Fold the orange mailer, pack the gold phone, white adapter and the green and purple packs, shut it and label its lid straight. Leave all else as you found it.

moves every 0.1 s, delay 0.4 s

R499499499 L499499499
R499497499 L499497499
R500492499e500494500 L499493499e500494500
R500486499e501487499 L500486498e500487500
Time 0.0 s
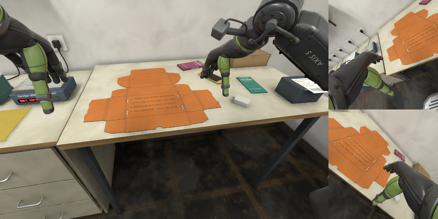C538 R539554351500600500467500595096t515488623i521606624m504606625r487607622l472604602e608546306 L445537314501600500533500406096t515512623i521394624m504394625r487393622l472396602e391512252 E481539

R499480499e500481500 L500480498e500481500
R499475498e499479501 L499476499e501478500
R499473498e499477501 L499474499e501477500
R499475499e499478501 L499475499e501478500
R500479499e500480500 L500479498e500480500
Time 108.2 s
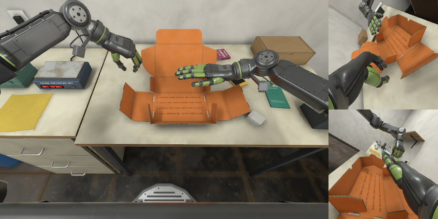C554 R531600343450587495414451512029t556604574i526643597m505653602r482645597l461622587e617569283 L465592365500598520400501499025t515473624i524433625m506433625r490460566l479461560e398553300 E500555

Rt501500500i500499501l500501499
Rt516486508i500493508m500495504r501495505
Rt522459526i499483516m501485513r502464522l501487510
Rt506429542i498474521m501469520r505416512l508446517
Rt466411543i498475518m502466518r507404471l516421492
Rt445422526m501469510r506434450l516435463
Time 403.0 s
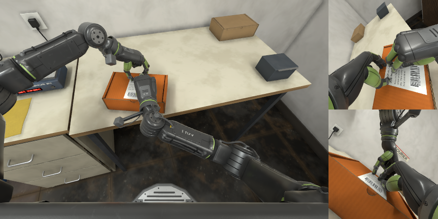C554 R476604357483562577486421560000t516550621i525554626m505552625r490542559l478540553e559614282 L471605368501600502411502454036t515479625i524428626m506427626r491460566l479461560e401559302 E500555

hold
L500499501
L500498502
L501497505
L502496508
L501492507
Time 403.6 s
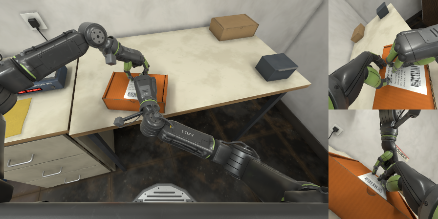C554 R476604357483562577486421560000t516550621i525552626m506551626r490541562l478539556e559614282 L471604368501600502411501454036t515479625i524428626m506428626r491460566l479461560e401559302 E500555

L499485504
L498481502
L498481501
L499488501
hold
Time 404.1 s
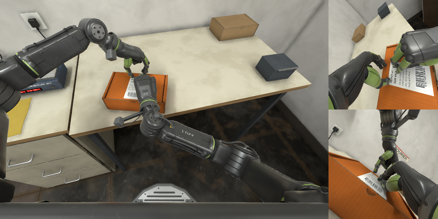C554 R476604357483562577486421560000t516550621i525552626m506551626r490541562l478539556e559614282 L471602371501600502411502454037t515479625i524428626m506428626r491460566l479461560e403559303 E500555

L500499500
hold
hold
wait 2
L500500501
hold
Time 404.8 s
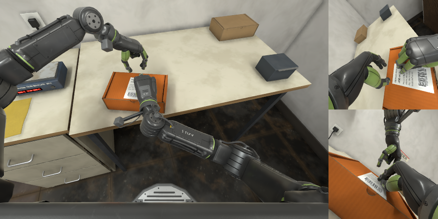C554 R476604357483562577486421560000t516550621i525552626m506551626r490541562l478539556e559614282 L471596372501600502411502454037t515479625i524428626m506428626r491460566l479461560e403556304 E500555

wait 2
R500505500
R502498500
R511487498r500499501
R524477496t500500501i498495498m499497498e521495504 Lt500498500i499502500m500501500
R538474495t500503499m500498498e534493503 L501498497500502500500t500493499i499504499m500503499r500500499l500500499
R548480495500500501500t500505499i498495498m500497498r500500499e542493498 L502499496500504500500t500499500i500501500m500501500r499500500l500499500
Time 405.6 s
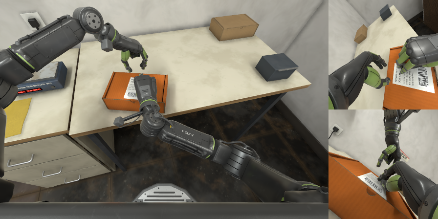C554 R476604357483562576486422561000t516549621i525552626m506551626r490541562l478539556e559614282 L470596372501600502411502454037t515479625i524428626m506428626r491460566l479461560e403556304 E500555

R553485496t501506498e547493493 L502501494500510501500t500493499i500504499m500504499r500500499l500500499
R554487496i499497499l500501499e549490490 L502502492500515501500t500501500i500501500m500501500r500500501l500500501
R554488496t500498500i500503501m500503500r500500501l501500500e551486486 L501503491499517500500
R554489495t499484502i501513501m500516502r500500502l500500502e551482483 L501503491499518500500i500499500
R555490493t499474501i501521500m500521501r500500504l501499503e552479479 L501502491500518501500
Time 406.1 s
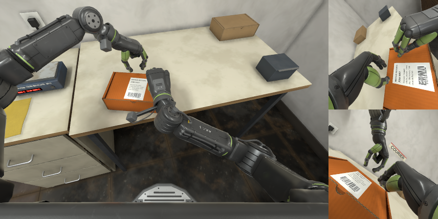C554 R494595355483563576486422562000t516546623i524550625m506549624r490540562l478539556e577611281 L471596371501600502409502458031t515475624i524430625m506430625r490460565l479461559e404557303 E500555

R551491493t499475502i500520500m501523501r500500502e548477478 L502503491500517501500i500499500
R532493495i499514499m500513499r500500502l500500502 L501504492499515501500
R511497498l500500501 L500506493499513501500
L499510495500508500500
L499514497500503500500
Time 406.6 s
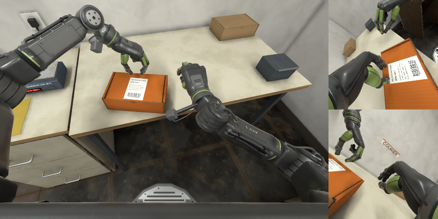C554 R519590353483563576486422561012t515534624i525560627m507561626r490540564l479539558e600603274 L471598367500600501401501486030t515476624i523431625m506431625r490460566l478461560e407558305 E500555

L499516498
L500514499
L500509499
R500499499 L500507499
L499498499t500497500m500500501r500500499l501500499e500496501
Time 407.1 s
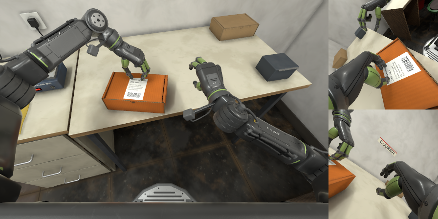C554 R527588352483563576486422561040t515519625i524574626m507574625r490540566l479539560e607599270 L471603364500600500400500505030t515476624i523431625m506431625r490460566l478461560e410560306 E500555

L499488499t500492499i500502500m500502500r500500497l501500498e499492501
L499480499t500491498i500504499m500503499l501500497e499491501
L500478498t500502500i500500501m500499500r500500501l500500501e500489502
L500486498i500498501e500492501
Ll500500502e501500500
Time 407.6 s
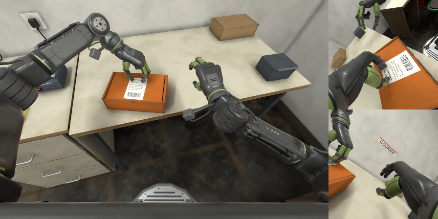C554 R527588352483563576486422561040t515519625i524574626m507574625r490540566l479539560e607599271 L471605365499600500400499505030t515476624i523431625m506432625r490460566l479461560e410561307 E500555

Li500499500
hold
hold
R500494497501500500500 L500498498
R500489495502501501500
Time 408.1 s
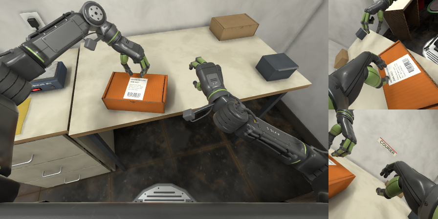C554 R527588352483563576486422561040t515519625i524574626m507574625r490540566l479539560e607599270 L471597364499600500400499505029t515475624i523431626m506431625r490460566l479461560e409557307 E500555

L499498498
R500497498
hold
hold
hold
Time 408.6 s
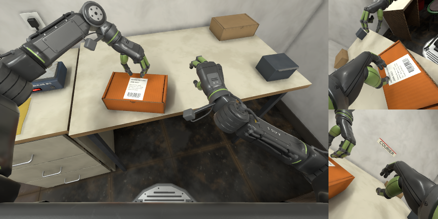C554 R527585351483561577487421560040t515519625i524574626m507574625r490540566l479539560e607599270 L471597364499600500400499505030t515476624i523431626m506431625r490460566l479461560e409558306 E500555

hold
R500498498 L500499498
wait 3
L499500489500500499500
L498502480
L497506479
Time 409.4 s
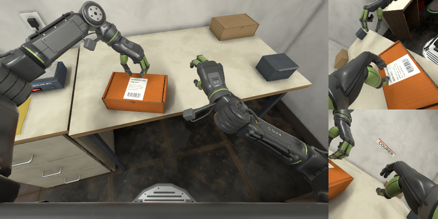C554 R527585351483562577487421560040t515519625i524574626m507574625r490540566l479539560e607599270 L471597364499600500400499505030t515476624i523431626m506431625r490460566l479461560e409558306 E500555

L498509483
L499512490
L500513496
L500515499
L500513499
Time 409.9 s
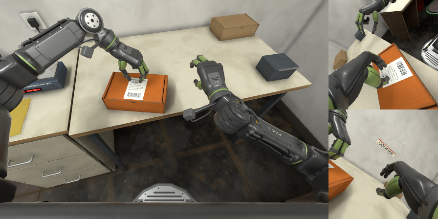C554 R528585351483561577487421560040t515519625i524574626m507574625r490540566l479539560e607599270 L470600356500600500400500505030t515476624i523431626m506431625r490460566l479461560e403560302 E500555

L500508499
L499506499
L499497499m500499501
L499487499t500500501m500498501
L500480498e499488502
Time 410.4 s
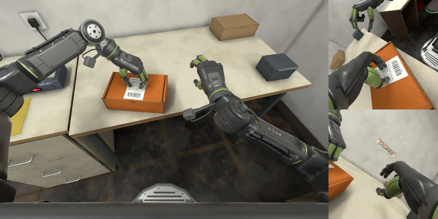C554 R527585351483561577487421560040t515519625i524574626m507574625r490540566l479539560e607599271 L470605356501600501400501505030t515476624i523431625m506432625r490460566l479461560e402563302 E500555

L500480495m501500500
L499488486
L498497479m500501500
L498504480
L498509485
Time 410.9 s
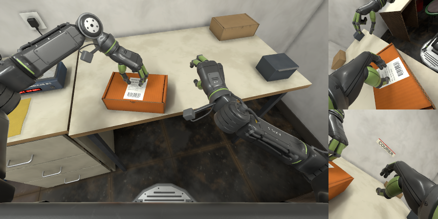C554 R527585351483561577487421560040t515519625i524574626m507574625r490540566l479539560e607599270 L470599355500600500400500505031t515476625i523431626m506430626r490460566l479461560e402559301 E500555

L499513491
L500514496
L500514499
L500513499
L500508499
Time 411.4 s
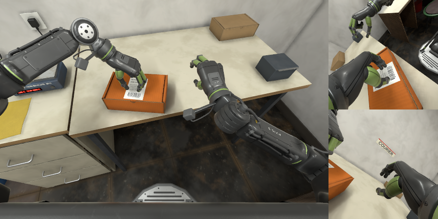C554 R528585351483562577487421560040t515519625i524574626m507574625r490540566l479539560e607599270 L470601347500600500400500505031t515476625i523431626m506431626r490460566l479461560e397561298 E500555

Lm500499500
hold
Lt499498499
Lm500498500
hold
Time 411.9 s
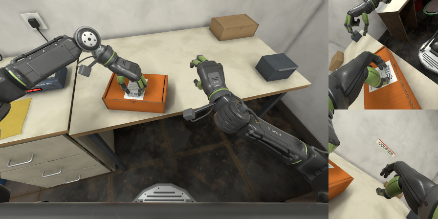C554 R527585351483561577487421560040t515519625i524574626m507574625r490540566l479539560e607599271 L470605348500600501400500505031t515477625i523431626m506432625r490460566l479461560e397563298 E500555

L499507499m500498501
L499502499t499497500
L499496499
L499490499
L499483498t500500501
L497472498m500501500e498487501
L493464497500498500500t500507500i500494500m500495500e495483499
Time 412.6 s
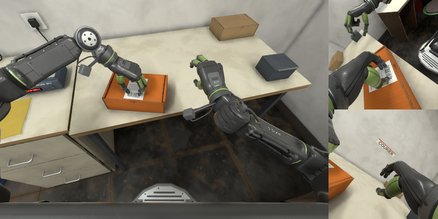C554 R527585351483561577487421560040t515519625i524574626m507574625r490540566l479539560e607599271 L469605347500600500400500505030t515475624i523430626m506431625r490460566l479461560e397563297 E500555

L481467496500494500500t501516500i500485500m500486500e486485490
L468477494500490500500e477489480
L456485493500486500500e470492470
L450489492500484500500e469495465
L447491491500483500500e471494463
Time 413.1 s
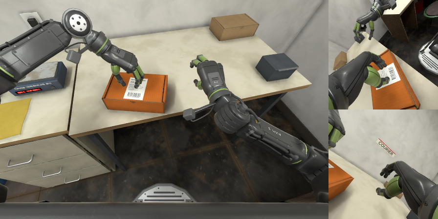C554 R527585351483561577487421560040t515519625i524574626m507574625r490540566l479539560e607599270 L467593347500600500400500503036t514478625i523427626m506428626r490460566l479461560e395558297 E500555

R500499499 L448492491499483500500e474493462
L448491491499483500500
L452492492500484500500
L471495495500490501500
L490498498
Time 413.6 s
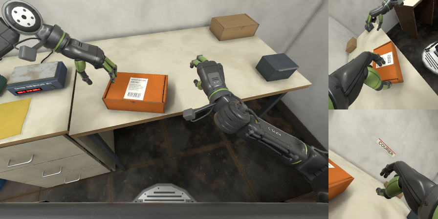C554 R528585351483562577487421560040t515519625i524574626m507574625r490540566l479539560e607599270 L442586343501600500403501475060t515491625i523416626m506416626r490460566l479461560e381554281 E500555

hold
hold
hold
hold
L501498498
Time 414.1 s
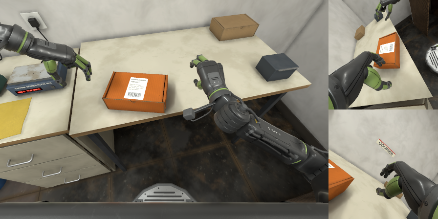C554 R528585351483562577487421560040t515519625i524574626m507574625r490540566l479539560e607599271 L426584340500600500409500458060t515491625i523416626m506416626r490460566l479461560e373551267 E500555

hold
hold
L502499499
hold
hold
hold
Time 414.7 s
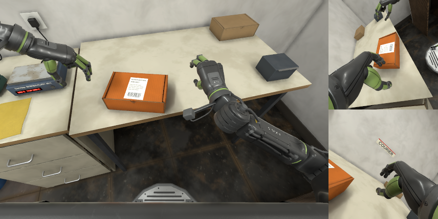C554 R527585351483561577487421560040t515519625i524574626m507574625r490540566l479539560e607599271 L426583340500600500409500458060t515491625i523416626m506416626r490460566l479461560e373551267 E500555

hold
hold
hold
hold
hold
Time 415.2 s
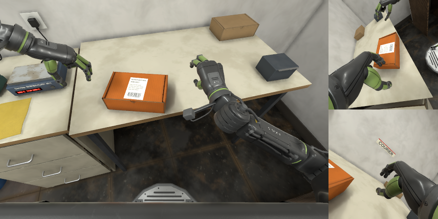C554 R527585351483562577487421560040t515519625i524574626m507574625r490540566l479539560e607599271 L426583340500600500409500458060t515491625i523416626m506416626r490460566l479461560e373551267 E500555

hold
hold
hold
hold
hold
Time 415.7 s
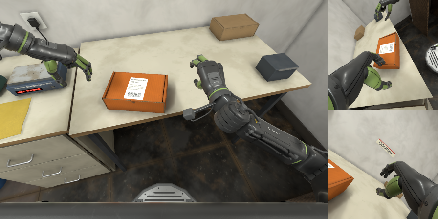C554 R527585351483562577487421560040t515519625i524574626m507574625r490540566l479539560e607599271 L426583340500600500409500458060t515491625i523416626m506416626r490460566l479461560e373551267 E500555

done
